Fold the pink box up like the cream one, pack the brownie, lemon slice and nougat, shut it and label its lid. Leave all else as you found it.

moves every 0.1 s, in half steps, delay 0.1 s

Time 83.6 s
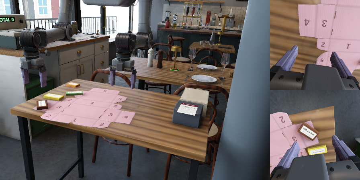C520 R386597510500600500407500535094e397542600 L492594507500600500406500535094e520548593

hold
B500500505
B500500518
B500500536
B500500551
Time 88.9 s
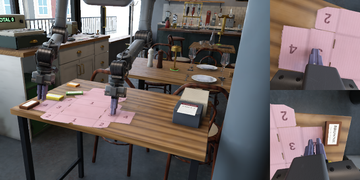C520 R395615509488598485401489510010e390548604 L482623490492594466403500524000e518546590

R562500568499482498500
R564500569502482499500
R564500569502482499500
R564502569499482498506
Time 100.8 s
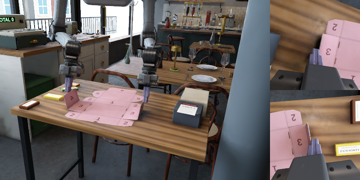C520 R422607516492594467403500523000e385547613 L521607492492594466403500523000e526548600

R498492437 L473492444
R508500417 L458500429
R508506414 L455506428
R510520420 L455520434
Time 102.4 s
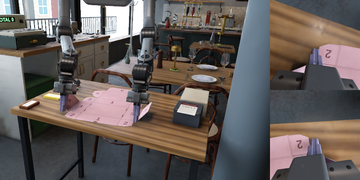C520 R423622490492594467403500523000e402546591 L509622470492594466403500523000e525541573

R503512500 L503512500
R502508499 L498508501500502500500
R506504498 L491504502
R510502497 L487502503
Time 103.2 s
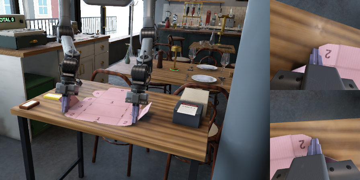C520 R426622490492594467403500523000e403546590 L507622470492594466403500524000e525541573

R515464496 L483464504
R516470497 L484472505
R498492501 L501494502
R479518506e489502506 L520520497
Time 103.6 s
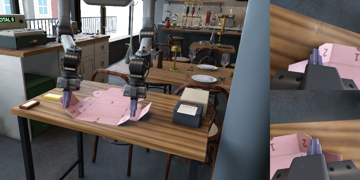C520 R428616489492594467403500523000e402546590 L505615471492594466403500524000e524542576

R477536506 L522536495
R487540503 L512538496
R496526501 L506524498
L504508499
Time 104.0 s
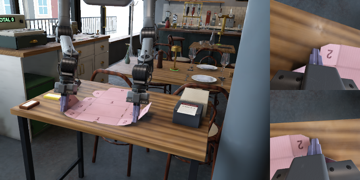C520 R424623490492594467403500523000e401546591 L509623470492594467403500524000e525541572

hold
L500500500
L498500501
R503502500500502500500 L493502501
R506500501 L486502501
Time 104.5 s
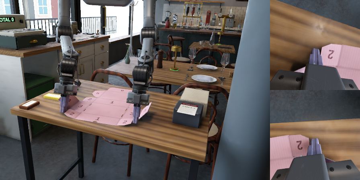C520 R424623490492594467403500523000e401546591 L508623470492594467403500524000e525540572

R512482498 L481484502
R517464496 L479466506
R526460494 L475460507
R535460492 L466462509501502502500
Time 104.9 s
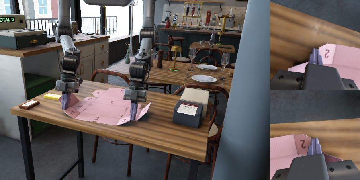C520 R426618490491594467403500524000e401546591 L505618470492594466403500524000e524541574

R545468489498498494500 L456470512502504506500
R552478489498496488500 L449478513504504512500
R554488487498492481500 L447488514505506519500
R551494484493490475500 L448494511504510525500
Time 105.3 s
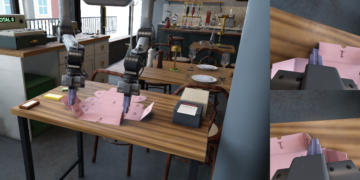C520 R436612488497594466403505522000e404546589 L495612473485594469404494526000e520542577

R551508487492490471500 L450508512507512528500
R548518490493490472500 L453518512508510529500
R542528489494490477500 L458526508506508523500
R537536491495492484500e513496487 L464534506503506516500
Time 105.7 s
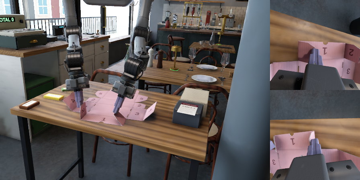C520 R447614485519590461404526514000e414545592 L485614475464590475409473532000e512541575

R526542494498496491500e495496478 L475542507502504509500
R510538497500500497500e491496479 L487536506
R490500503501502504500 L510500500499498496500
R468460508502504512500 L532464495498496488500
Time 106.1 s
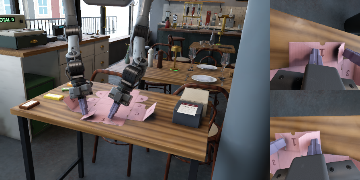C520 R451622484525589461406531511000e415544588 L480621476459588477412468534000e512539571

R446448515505508519500 L555450489495492481500
R435452521506510523500 L568452486493490475500
R448468544506508523500 L568470514496490475500
R471488572506508521500 L560488549497492480500
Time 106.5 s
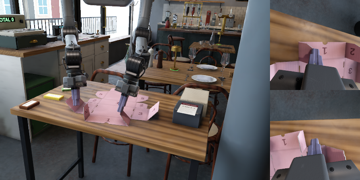C520 R438611489507593463403515518000e406547595 L494610475477593471405485529000e516543579

R488502594505506516500 L553502578495494484500
R499506601503504513500 L549506589496496485500
R503504600503504513500 L544506590497496487500
R502504598504504512500 L546506589497496490500
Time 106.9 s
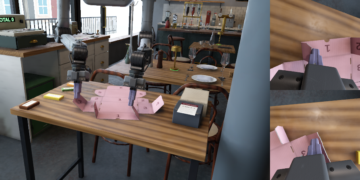C520 R437611508497594465403505522000e396548603 L504611491487594468403496526000e523547595

R497508598503504507500 L551508585e523502592
R489512598 L555512581500498497500e507496585
R487520590 L552520574e504494572
R489530573 L545530562e508494555
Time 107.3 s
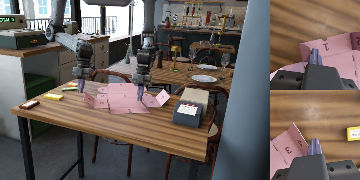C520 R436613530492594467403500524000e382546609 L515613510492594467403500524000e528548615

R494540541 L529540533
R498544514 L510544510
R502528499 L500528497
hold
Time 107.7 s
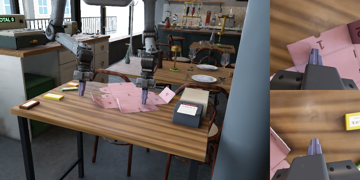C520 R435622537492594467403500524000e381546616 L520621516492594467403500524000e530547621

R500500500
hold
R498500501 L498500501
R492500506 L492500509
R486500511 L486502514
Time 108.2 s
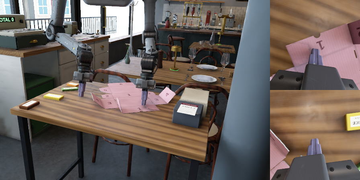C520 R434622538492594467403500524000e381546616 L520621516492594467403500524000e530547621

R488506510 L488508510
R495512504 L494514502500502500500
R502512499 L500512497
R504508499 L500508500
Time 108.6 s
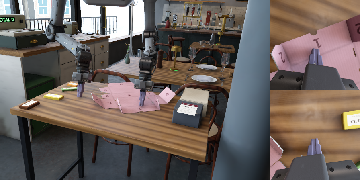C520 R433623539492594467403500524000e379545619 L518623518492594467403500525000e531547623

R506506498 L494506502
R510502497 L488504504
R510494497 L488498504
R510486497 L494490502
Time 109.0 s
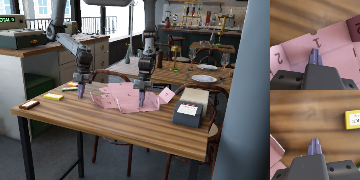C520 R434624539492594467403500524000e381546618 L516623518492594467403500525000e531547622

R506474498 L496476501
R506466498 L491466502
R510464497 L487466503
R513472497 L487470503
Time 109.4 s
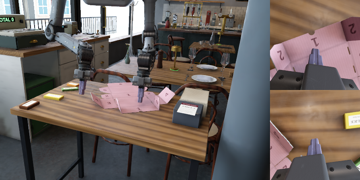C520 R436617538492594467403500524000e379546615 L514617519492594467403500525000e530547624

R497494500 L504492499
R479520506 L522520495
R476536509e499498527 L522536495
R487540506 L512540496
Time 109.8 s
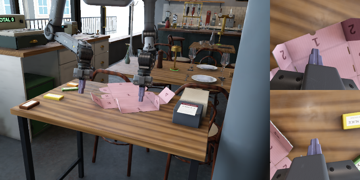C520 R434618539492594467403500524000e378545616 L516618518492594467403500525000e530547624

R494526499 L507526497
hold
hold
R498500501
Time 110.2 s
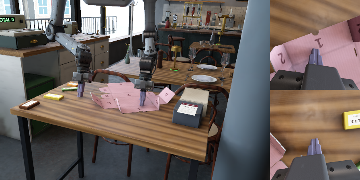C520 R433623539492594467403500524000e379545618 L518623518492594467403500525000e531547622

hold
hold
R518476506 L505486529
R540456514 L515474560
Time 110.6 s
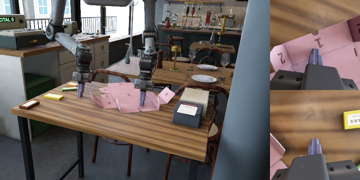C520 R433622539492594467403500524000e379545618 L518622518492594467403500525000e531547623

R565462520 L532480582
R586478518 L551492585
R597488512 L567498574
R597494506 L575502558500498500500
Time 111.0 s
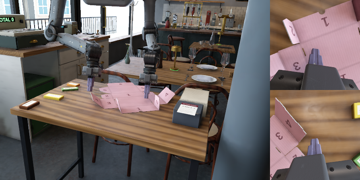C520 R451615543492594467403500524000e385547604 L528619538492594467403500525000e531541641

R589504483 L561512538
R576512454 L540520521
R562516437 L520516509
R551518433
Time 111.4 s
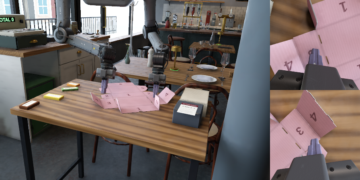C520 R467617537491594467403500524000e399548599 L538622543492594467403500524000e533540644

R537524450
R523528468
R510526487 L498506501
R499518496 L497512497
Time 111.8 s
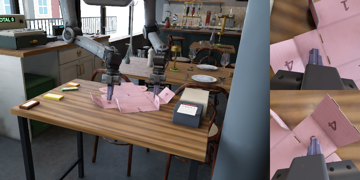C520 R475622527491594467403500524000e414546596 L538622544492594467403500524000e533540644

R485510497 L489510480
R472504494 L478504464
R461502490 L471502454
R458502490 L468502451
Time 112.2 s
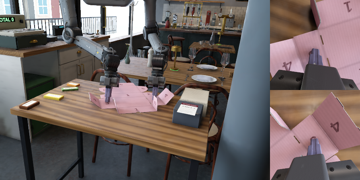C520 R471623526492594467403500524000e412547597 L535623538492594467403500524000e533541641

R461502490 L468502451
R464502490 L468502451
R464502490 L468502451
R464502490 L467502452
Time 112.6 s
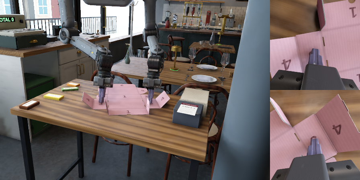C520 R462623524492594467403500524000e406548600 L528623526492594467403500524000e532545630

R464502490 L467502452
R465502492 L465502451
R468502492 L465502454
R468502492 L465502454
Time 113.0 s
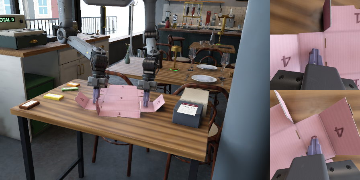C520 R455623522492594467403500524000e402548601 L520623515492594467403500524000e531547620

R470502491 L465502454
R471502490 L464502452
R471502490e481498502 L462502453
R471502493 L464502455
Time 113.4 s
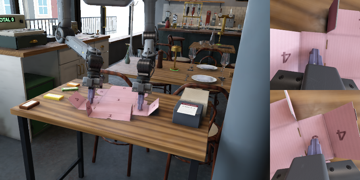C520 R449623519492594467403500524000e398548602 L513623504492594467403500524000e529548609

R471502490 L462502456
R474502490 L463502458
R477502493 L466502461
R479500496 L472500469
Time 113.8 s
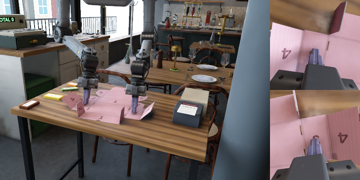C520 R443623517492594467403500524000e396548603 L505623495492594467403500524000e526548599

R488484504 L489482496
R497464515 L507464525
R500464538 L524468558
R496476559 L534480578
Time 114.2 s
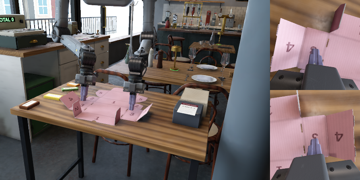C520 R442618519492594467403500524000e393548604 L505618497492594467403500524000e526548600

R483490568 L547490580
R473498563 L557494567
R473502550 L556498547
R478502536 L548502534
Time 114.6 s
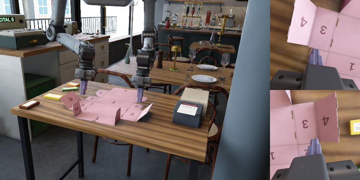C520 R438616533492594467403500524000e383546611 L515616513492594467403500524000e529548618

R487502518 L528502516
L511502504
R499500498
hold
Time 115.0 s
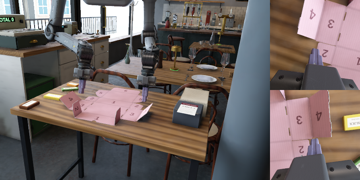C520 R435617537492594467403500524000e379545615 L521617516492594467403500524000e529547623

R503504503 L499504498500502500500
R510520512500506500500 L504518489500508500500
R518534522500514500500 L508532481500514500500
R514530517 L506532485
